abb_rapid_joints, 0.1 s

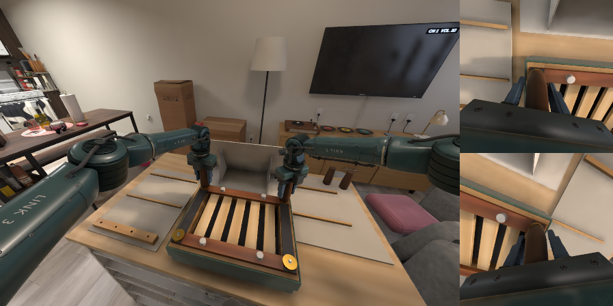R joints 99 33 -116 76 -77 73 17, 550 -213 146, -1 0 -100, 39 -92 0, 45. L joints 92 8 -110 41 -74 79 10, 623 115 150, 0 0 -100, -36 -93 0, 45. Torso joints 412. Base. Camera 119 1 583, 86 1 -52, 1 -100 0
T_ROB_R: MoveAbsJ [99.2,32.7,-115.6,76.2,-76.9,72.6,16.9], vmax, fine, tool0;
T_ROB_R: g_MoveTo 45.1;
T_ROB_L: MoveAbsJ [91.9,7.5,-110.0,40.5,-73.7,78.7,9.9], vmax, fine, tool0;
T_ROB_L: g_MoveTo 45.5;
Set_torso [412.0];
Set_base [0.0,0.0,0.0];

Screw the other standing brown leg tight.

T_ROB_R: MoveAbsJ [97.7,32.7,-113.9,75.6,-78.2,73.7,-7.5], vmax, fine, tool0;
T_ROB_L: MoveAbsJ [92.2,7.4,-111.0,40.5,-72.6,78.3,38.2], vmax, fine, tool0;
Set_base [0.1,0.2,0.0];
